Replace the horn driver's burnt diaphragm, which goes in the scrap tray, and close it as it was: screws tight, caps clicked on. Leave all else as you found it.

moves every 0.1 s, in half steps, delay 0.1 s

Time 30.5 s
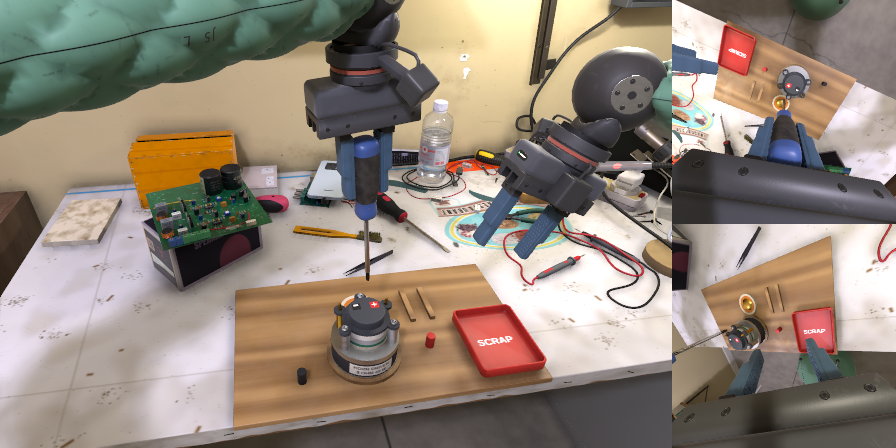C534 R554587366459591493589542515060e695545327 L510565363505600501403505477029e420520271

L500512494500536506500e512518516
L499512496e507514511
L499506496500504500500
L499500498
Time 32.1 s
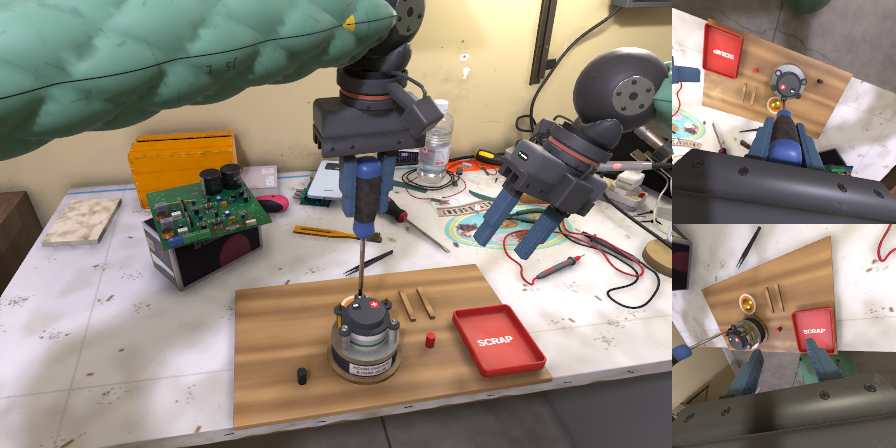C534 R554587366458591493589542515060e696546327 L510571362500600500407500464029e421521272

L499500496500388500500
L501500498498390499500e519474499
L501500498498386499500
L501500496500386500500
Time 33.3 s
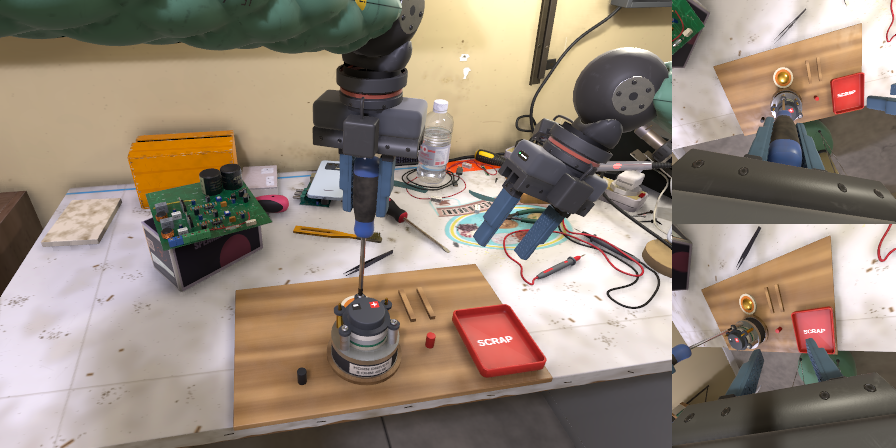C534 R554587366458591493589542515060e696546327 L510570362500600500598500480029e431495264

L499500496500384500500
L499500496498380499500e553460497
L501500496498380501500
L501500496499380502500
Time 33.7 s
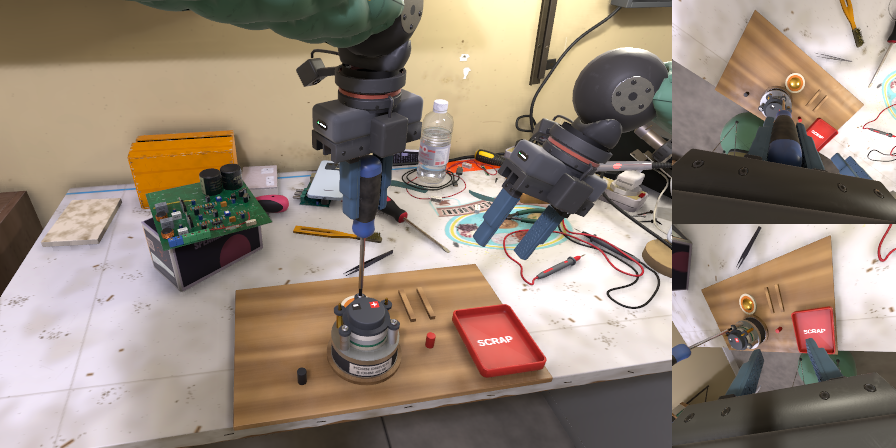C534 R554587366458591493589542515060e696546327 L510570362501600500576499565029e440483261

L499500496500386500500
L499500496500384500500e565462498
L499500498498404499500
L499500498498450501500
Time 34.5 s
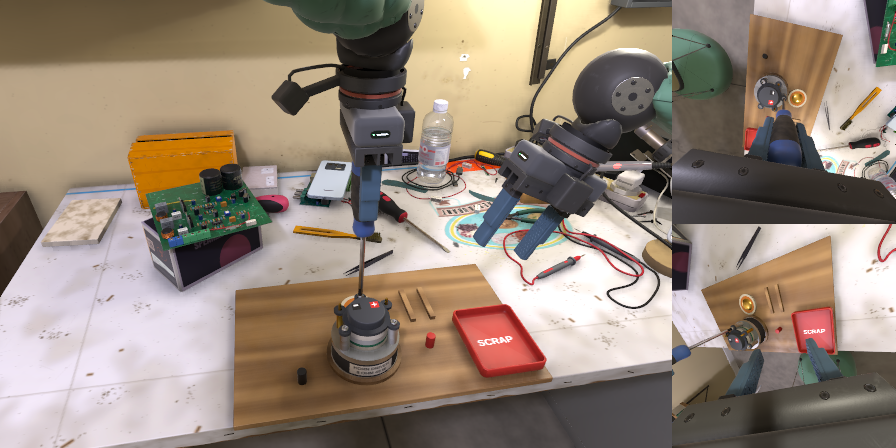C534 R554587366458591493589542515060e695545327 L510570362501600500488500599029e455470256

L499492496
L501486496499510502500
L501486496499550502500
L501492496500594500500e458550529
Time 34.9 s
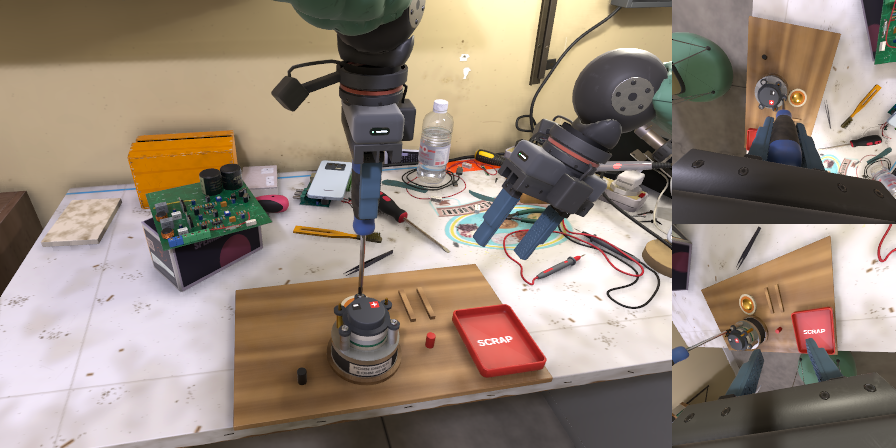C534 R554587366458591493589542515060e695545327 L510569362500600500496500600029e455469256

L499496498500614500500e449560533
L499496498500616500500
L499496496500618500500
L499498496500618500500e457564531
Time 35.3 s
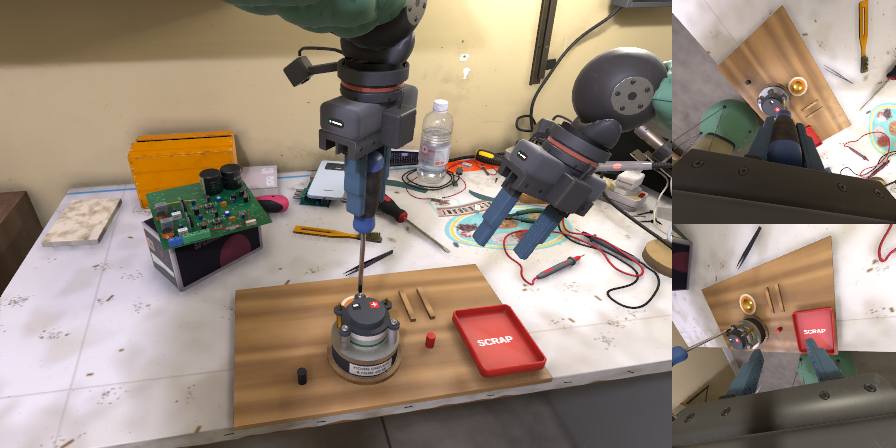C534 R554587366458591493589542515060e695545327 L510569362500600500572500569029e444479259

L501498496500618500500
L501496496500618500500
L499498496500618500500e471564527
L497498497499620498500
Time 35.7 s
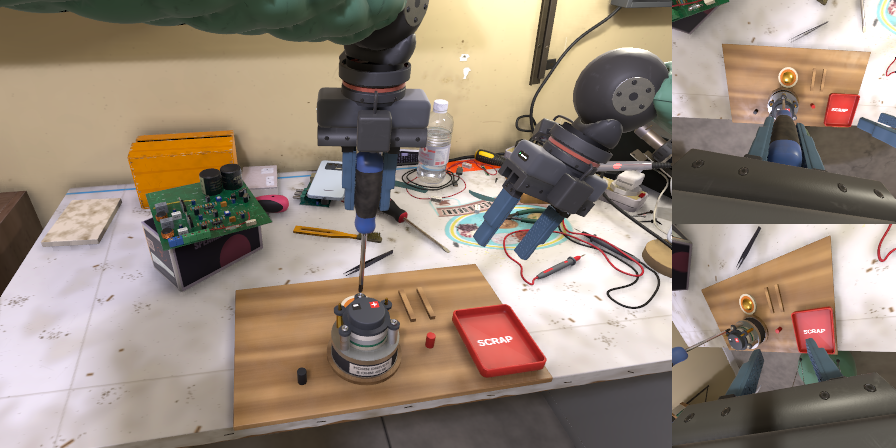C534 R554587366458591493589542515060e696545327 L510569362499600500599501488029e434491263

L497498497498618499500e479560527
L499498498500612500500
L501496496500610500500e487552523
L499498498500610500500
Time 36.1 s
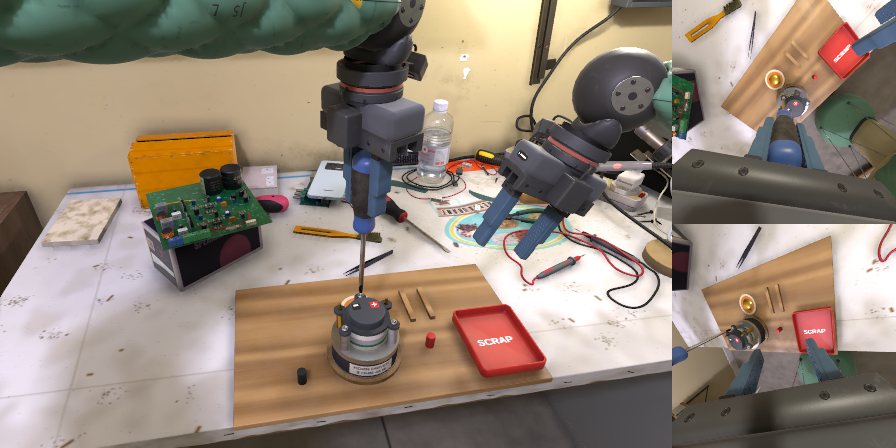C534 R554587366458591493589542515060e696546327 L510569362500600500553500415029e427502266

L499496498501610498500e491550522
L499498498501614498500
L499498498500614500500
L501498498500610500500e500544521
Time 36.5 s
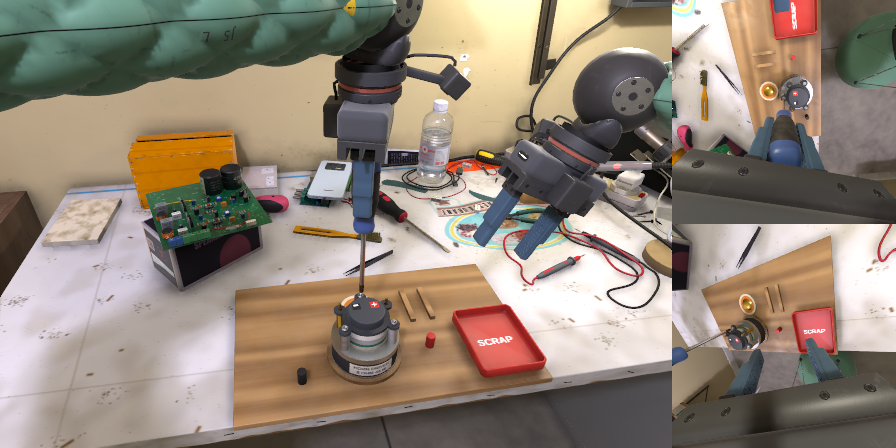C534 R554587366458591493589542515060e696546327 L510569362500600500471500404029e423511269

L501498498500610500500
L499498498500612500500
L499500498500612500500e501542519
L501504498500612500500
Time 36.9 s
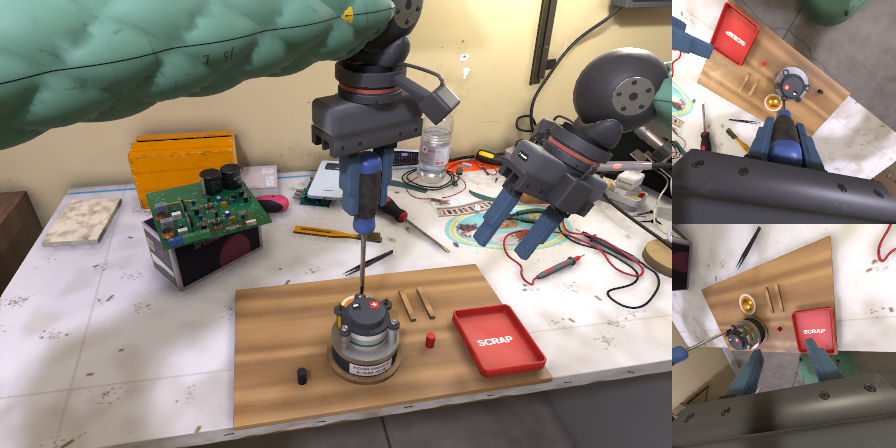C534 R554587366458591493589542515060e696546327 L510569362500600500409500459029e421520271

L501504496500588500500
L501506498500546500500
L501502496500490500500
L499502496500436500500e510490503
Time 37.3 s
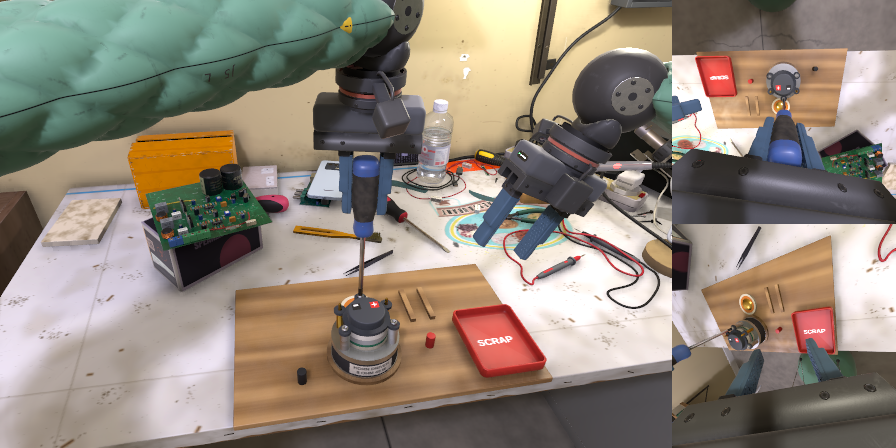C534 R554587366458591493589542515060e696546327 L510570362500600500400500507029e421525273

L499502496500400500500
L499502496498386499500e513478500
L499502496498386499500
L501502496500384500500e515474498
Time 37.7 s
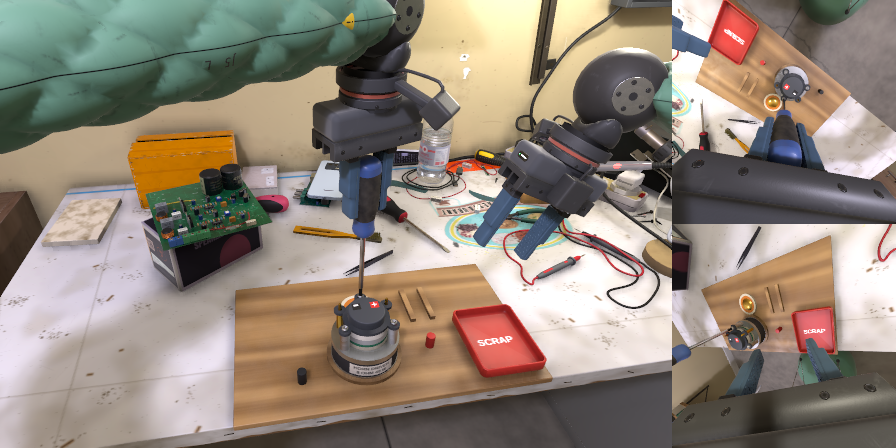C534 R554587366458591493589542515060e696546327 L510570362500600500421500439029e421520271

L501502496500386500500
L501502496500384500500e519470499
L501502496501384498500
L501502496500386500500e520470497
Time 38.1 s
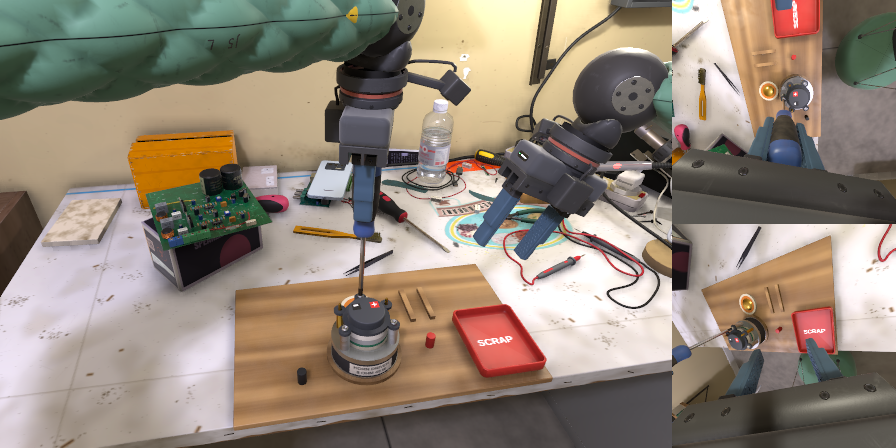C534 R554587366458591493589542515060e696546327 L510570362500600500493500400029e424512269

L501502496500384500500
L501502496500384500500e526464497
L499502498500386500500
L499502498500384500500
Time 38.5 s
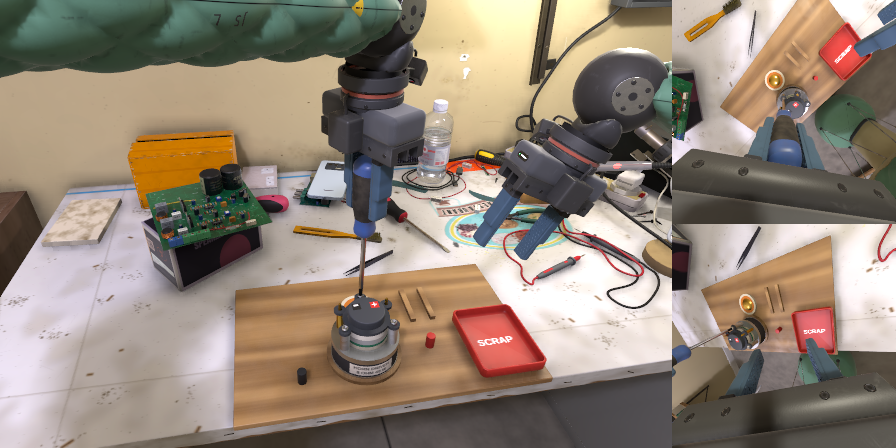C534 R554587366458591493589542515060e696546327 L510570362500600500570500429029e427503267

L499502498500384500500e535462496
L499502496500384500500
L499502496500382500500
L499502498499380502500e547456497
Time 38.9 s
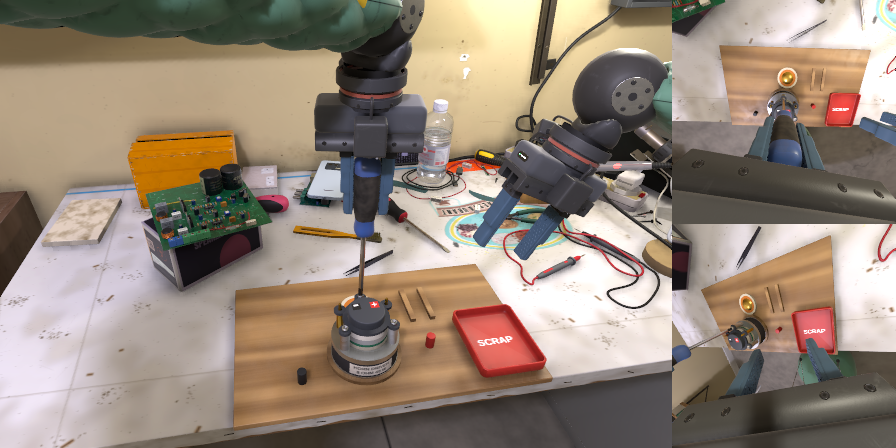C534 R554587366458591493589542515060e695546327 L510570362500600500600500509029e433493263

L499502498498382499500
L499502498500380500500e557456496
L499502496499378502500
L499502496499380502500
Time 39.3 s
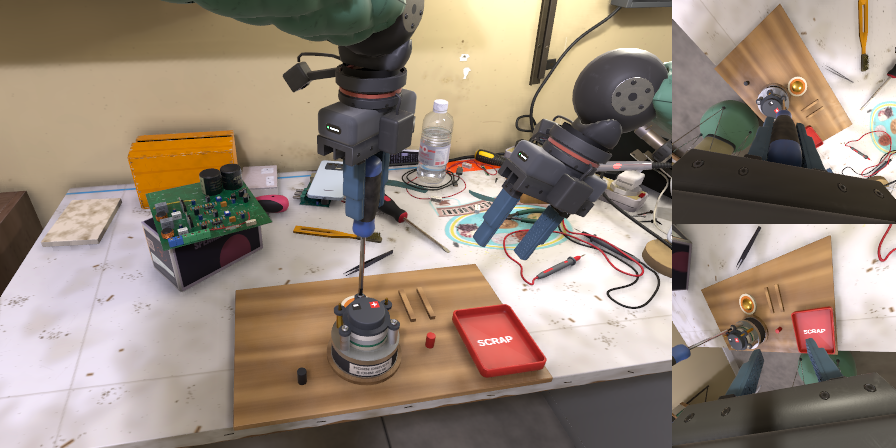C534 R554587366458591493589542515060e695546327 L510570362501600500557499582029e442481260

L499502498500382500500
L497502497498414499500
L497502497499462502500
hold
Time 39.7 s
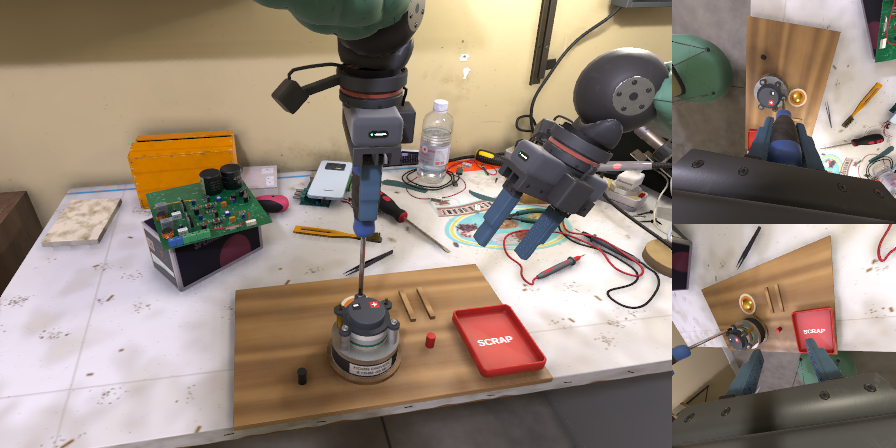C534 R554587366458591493589542515060e695546327 L510570362500600500489500599029e453472257

L497502495500498500500
hold
hold
L499496498
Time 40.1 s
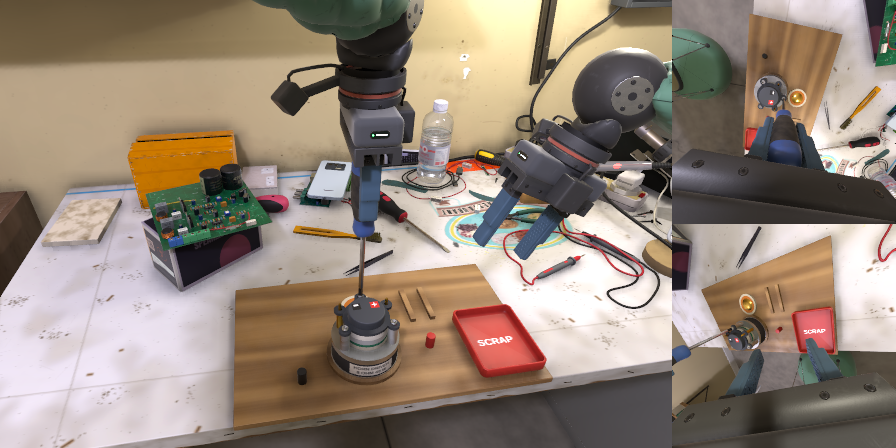C534 R554587366458591493589542515060e695546327 L510570362501600501488499599029e453471256

L499488498498502501500
L499484496499536502500
L501488496499582502500e467540526
L499496496500610500500e453556532
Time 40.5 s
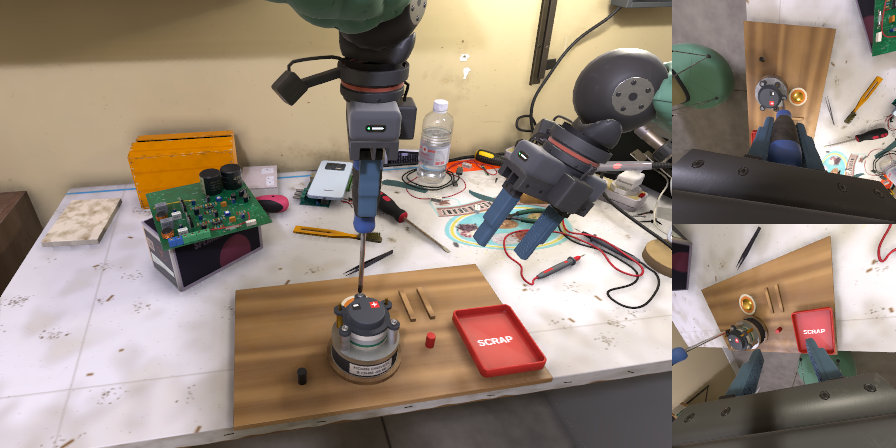C534 R554587366458591493589542515060e695546327 L510569362500600500507500600029e452472256

L499498498501618498500
L499498496500618500500
L499496496500618500500e460564530
L501496496500616500500
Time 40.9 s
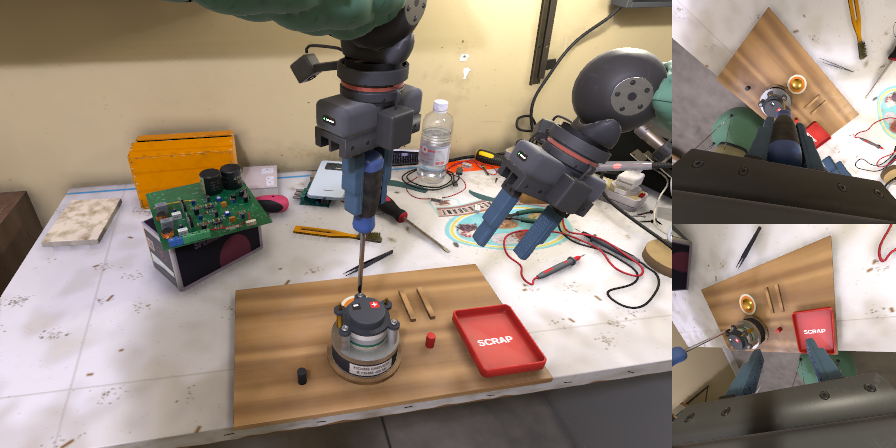C534 R554587366458591493589542515060e695546327 L510569362500600500582500557029e440483260

L499498496500616500500
L499498498500618500500e472562529
L497498497501612498500
L499498496498612499500e480556525
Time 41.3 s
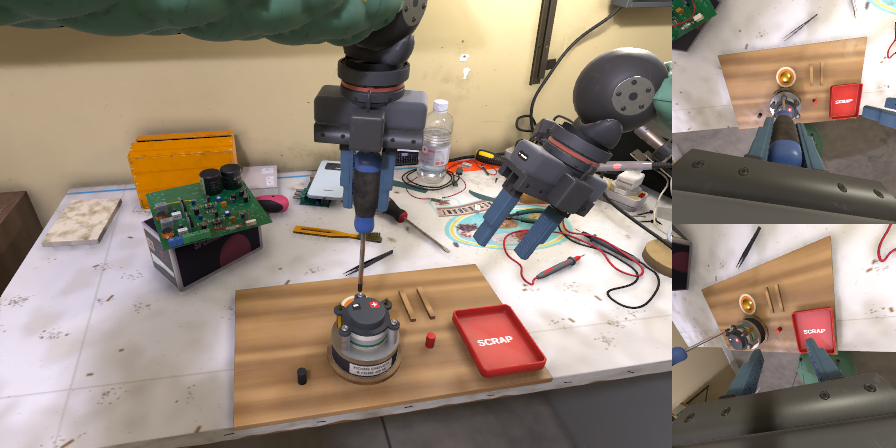C534 R554587366458591493589542515060e696546327 L510569362500600500596500472029e432494264

L499498496500610500500
L501496498500614500500
L499498498500612500500e491552524
L499498498500612500500
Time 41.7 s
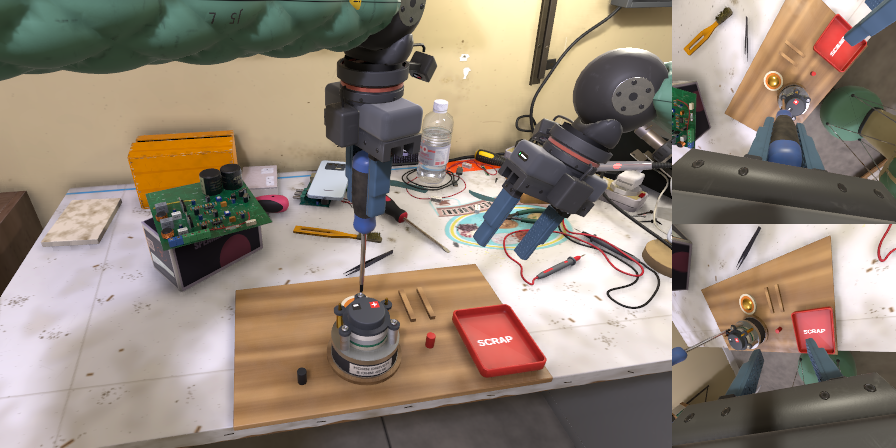C534 R554587366458591493589542515060e696546327 L510569362500600500542500409029e426505267

L499496498500610500500
L499498498500610500500e498546522
L499498498500614500500
L501498498500612500500
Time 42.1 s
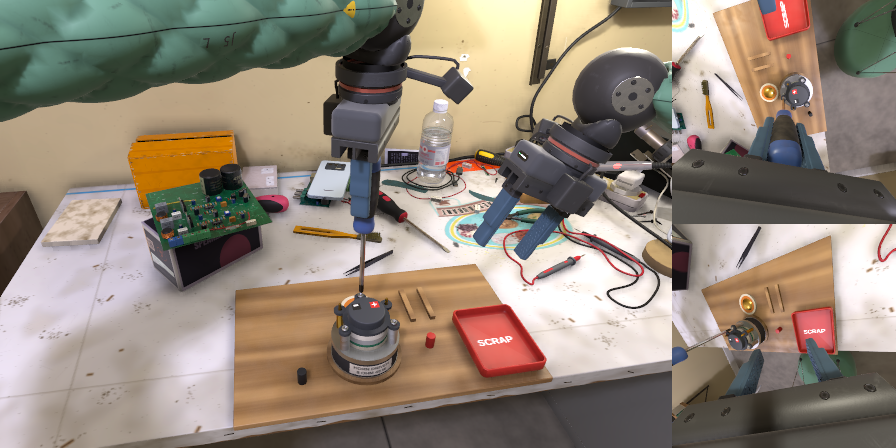C534 R554587366458591493589542515060e696546327 L510569362500600500461500408029e423513269

L501500498500614500500e502546521
L501500498500610500500
L499500498500612500500
L499502498500604500500e505536518
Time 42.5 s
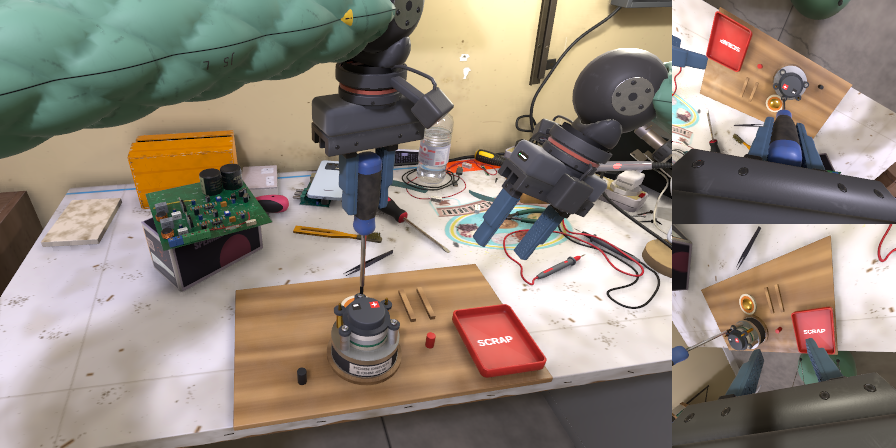C534 R554587366458591493589542515060e696546327 L510569362500600500405500470029e421522272

L501504498500562500500
L501504496500514500500
L501504496500456500500
L499504496498410499500
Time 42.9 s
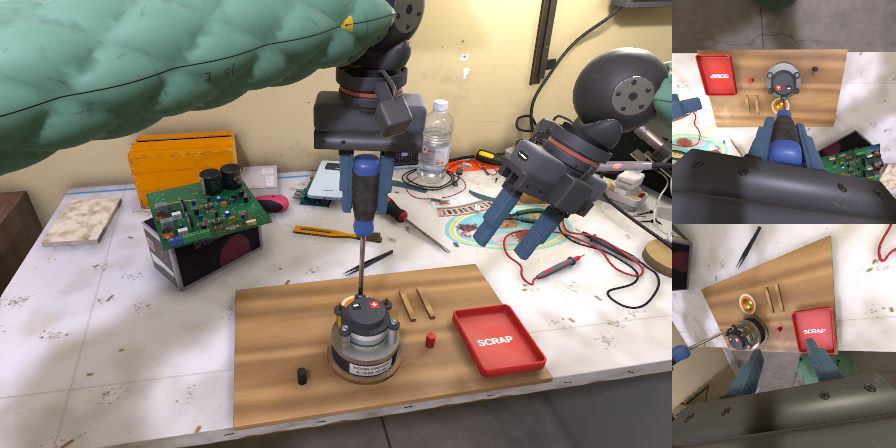C534 R554587366458591493589542515060e696546327 L510570362500600501400500502029e420525273

L499502496498390499500e513480500
L499502496501388498500
L499502496500386500500
L501502496500384500500e516472501
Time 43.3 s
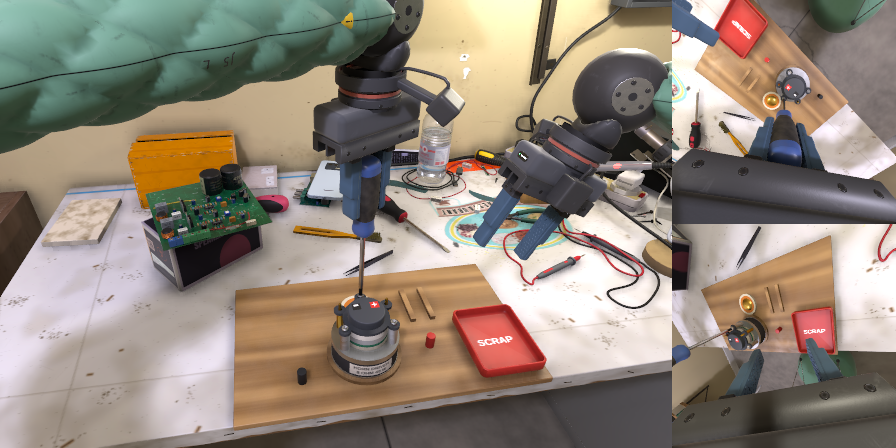C534 R554587366458591493589542515060e696546327 L510570362500600500429500429029e421520271

L501502496500386500500
L501502496500388500500e517472499
L501502496501388498500
L501502496500386500500e521470498
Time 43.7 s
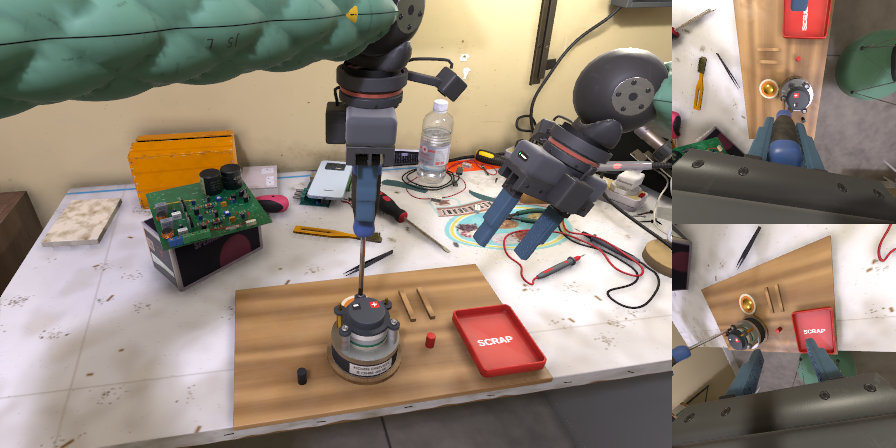C534 R554587366458591493589542515060e696545327 L510570362500600500517500401029e424510269

L501502498500384500500
L501502498500386500500e526466497
L499502496500386500500
L499502496500384500500
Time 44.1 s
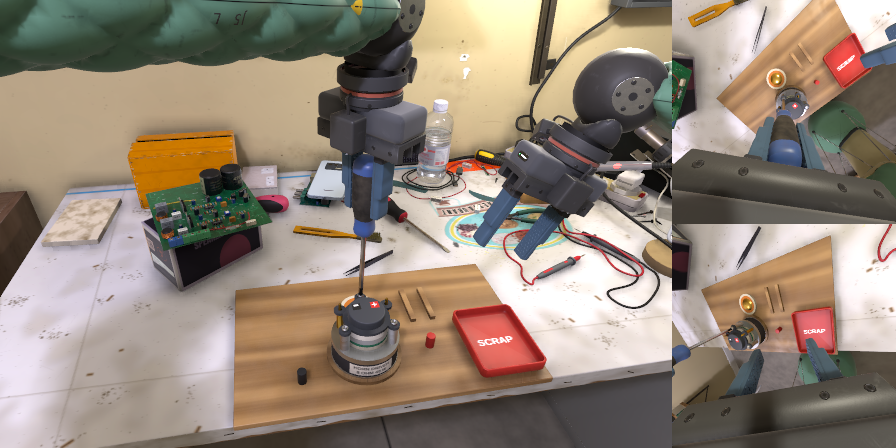C534 R554587366458591493589542515060e696546327 L510570362500600500579500439029e427503267

L501502498500384500500e535460496
L501502498500382500500
L501502498499380502500
L499502498499378502500e545458495
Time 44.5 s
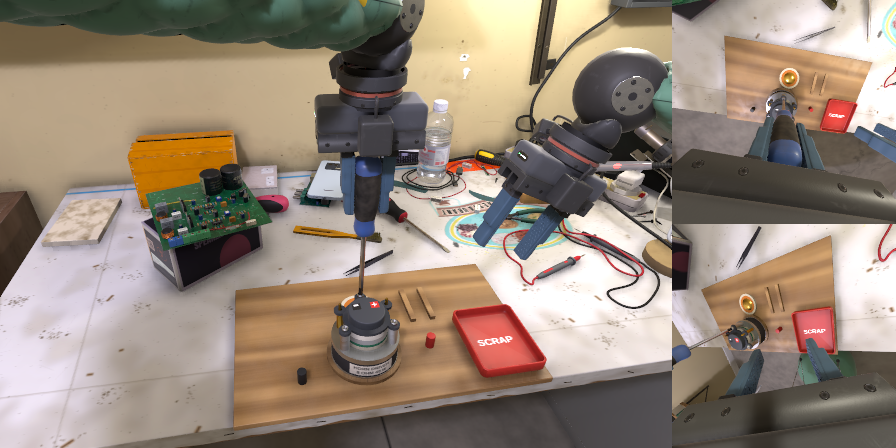C534 R554587366458591493589542515060e695546327 L510570362500600500598500522029e433493264

L499502498500382500500
L499502496500380500500
L499502496499382502500e560456495
L499502496499380502500
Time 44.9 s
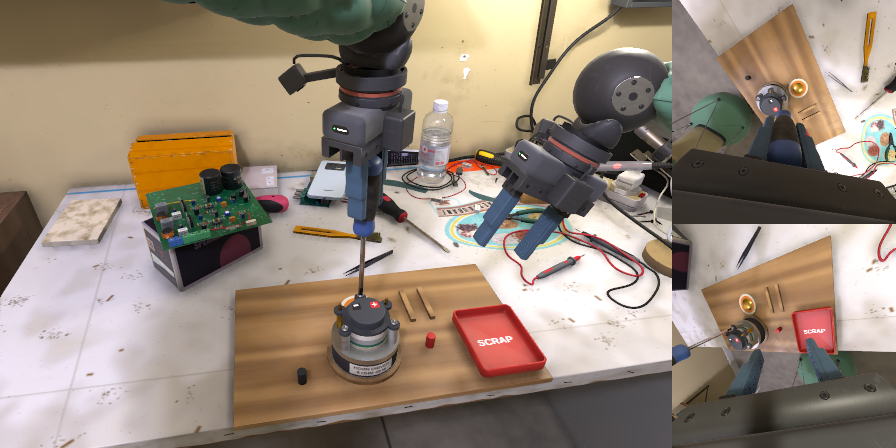C534 R554587366458591493589542515060e695546327 L510570362501600500545500589029e442482260

L499502496499398502500
L497502497499444502500
L497502497500482500500
hold
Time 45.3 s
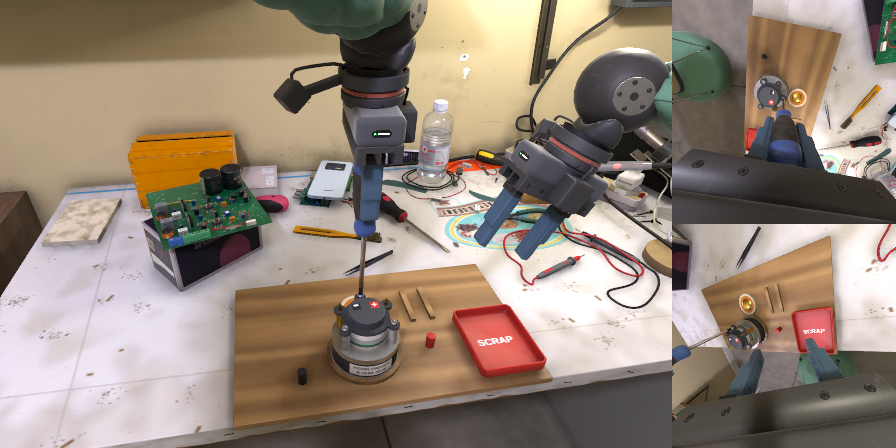C534 R554587366458591493589542515060e695546327 L510570362500600500489500599029e452473257

hold
L497494495499500502500
L499486496499508502500
L499486496499550502500
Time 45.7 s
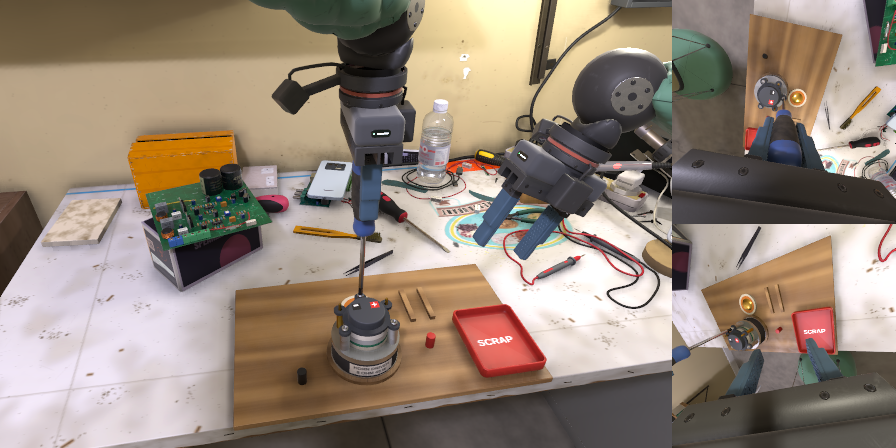C534 R554587366458591493589542515060e695546327 L510570362500600500489500599029e452472257

L501490496500594500500
L499496496500612500500e453560532
L499498498500618500500
L499498496500618500500e459564532
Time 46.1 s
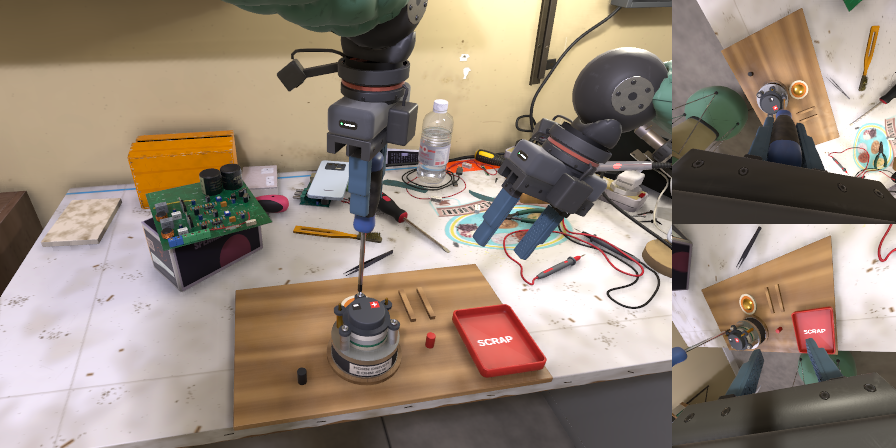C534 R554587366458591493589542515060e695546327 L510569362500600500555500583029e443479259

L499498496500616500500
L499496496500616500500e469562528
L499498496498616499500
L499498496498614499500e475560528
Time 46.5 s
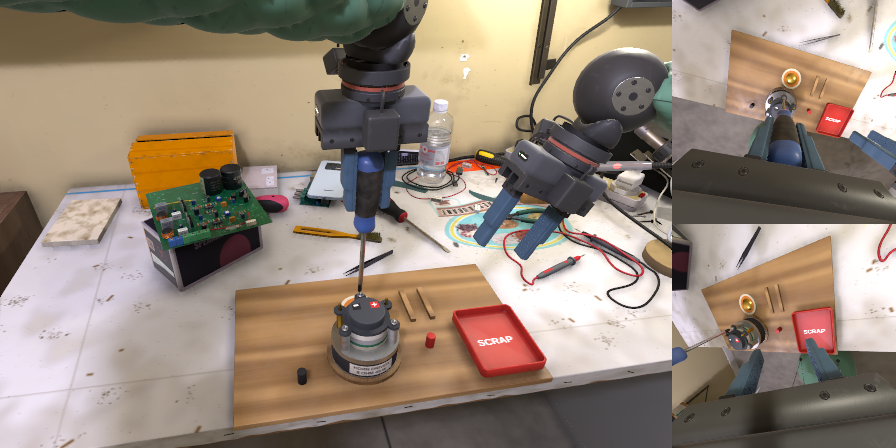C534 R554587366458591493589542515060e696546327 L510569362499600500600501509029e434491263

L499498498501612498500
L499496498501610498500e482554524
L497498497500612500500
L497496497500612500500
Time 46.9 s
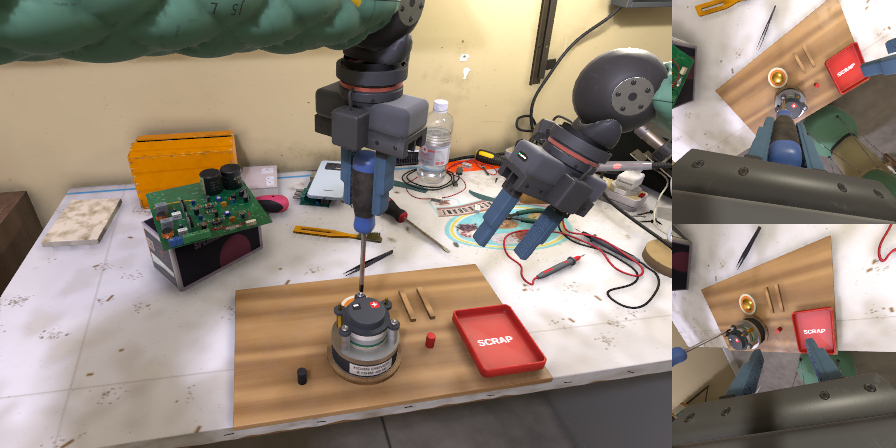C534 R554587366458591493589542515060e696545327 L510569362500600500572500430029e427502266

L499498498500610500500e491550522
L499498498500610500500
L501496498500614500500
L501498498500614500500e498546520
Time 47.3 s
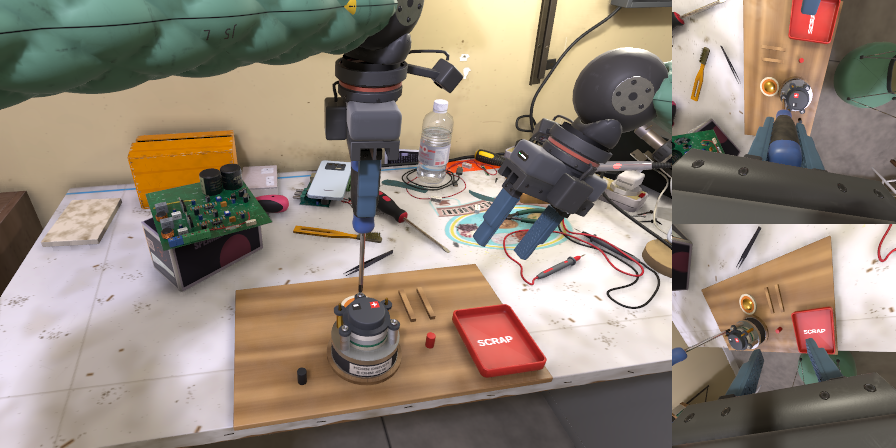C534 R554587366458591493589542515060e696545327 L510569362500600500496500400029e423511269

L501498498500614500500
L501498498500614500500
L500498500500610500500e503542520
L498502499500612500500
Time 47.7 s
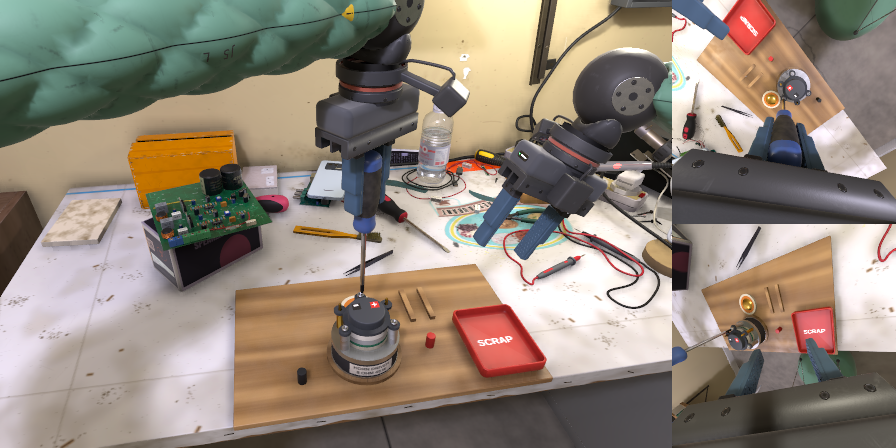C534 R554587366458591493589542515060e696546327 L510569362500600500422500438029e421519271

L501502498500612500500
L501504496500596500500e506534516
L501504496500550500500
L501504496500498500500
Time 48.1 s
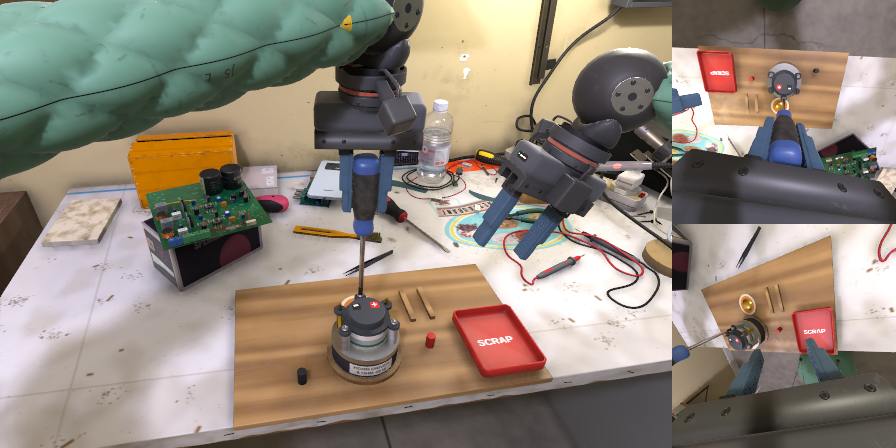C534 R554587366458591493589542515060e696546327 L510570363500600500400500506029e421526273

L499504496498440499500
L499504496498402499500
L499502496498388499500e511478499
L499502496500388500500
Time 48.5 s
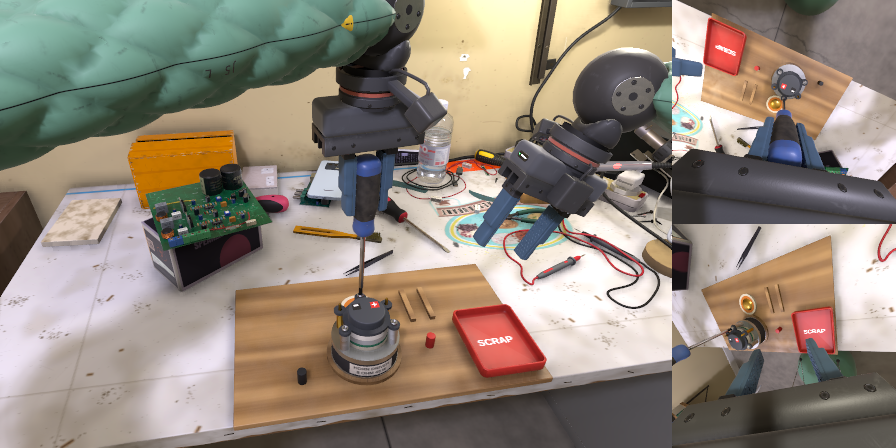C534 R554587366458591493589542515060e696546327 L510570362500600500409500459029e421524273

L499502496500386500500
L499502496500384500500e515474498
L501502496500386500500
L501502496500388500500
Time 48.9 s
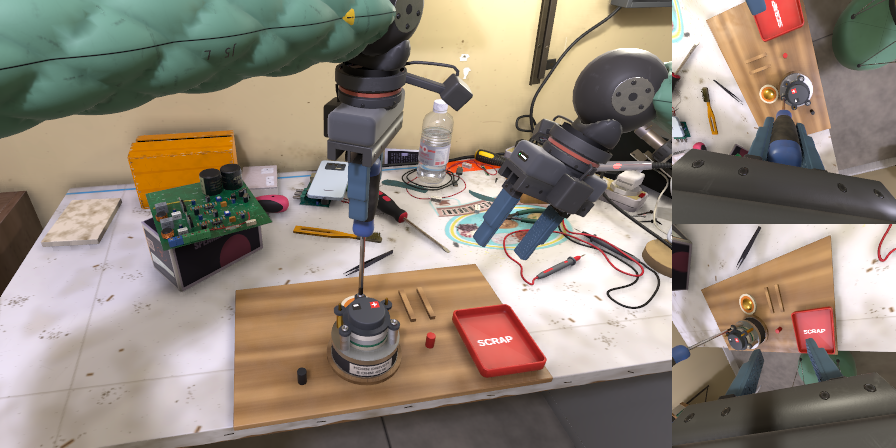C534 R554587366458591493589542515060e696546327 L510570362500600500471500404029e422516270

L501502496500388500500e518470497
L501502496500386500500
L501502496500386500500
L501502496500388500500e524466497
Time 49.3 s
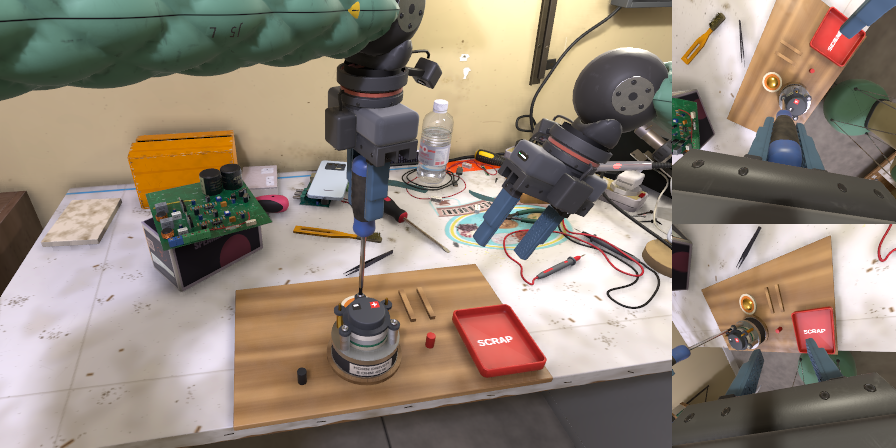C534 R554587366458591493589542515060e696546327 L510570362500600500554500416029e425508268

L499502498500388500500
L499502498500386500500
L499502498500384500500e532464497
L501502498500384500500
